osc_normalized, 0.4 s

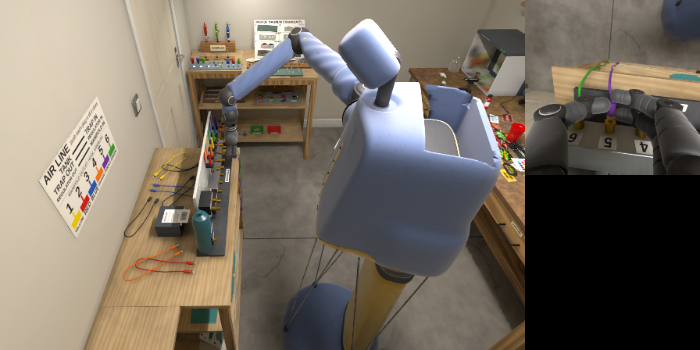R 698 -428 917, 5 -5 -100, -33 94 -6, 1, tips 0 -14 160, 15 6 161, -15 13 161. Base. Camera 143 859 2076, 21 -70 -69, -96 -28 0

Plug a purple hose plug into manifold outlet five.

[0.047, 0.013, 0.016, -0.076, 0.052, -0.001, 1.00, 0.000, 0.000, 0.000, 0.000, 0.000, 0.000, 0.000, 0.000, 0.000, 0.000, 0.000, 0.000]
